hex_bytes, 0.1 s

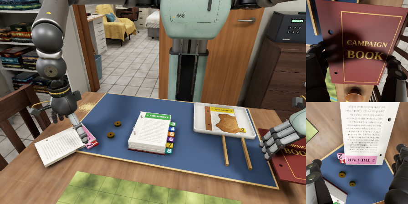R -290 424 490, 0 100 1, -73 0 68, 126, tips 0 -88 137, 23 87 139, 0 87 139, -23 87 139. L 380 386 337, -3 100 1, 98 4 -21, 126, tips 0 78 144, 23 -72 146, 0 -72 146, -23 -72 146. Base. Camera 506, 0 54 84, 100 1 0

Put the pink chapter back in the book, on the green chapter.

88A8688447F97FC85300080080080080080080080080080080080080080080080080080080011B800800800800800800800800800800800800800800800
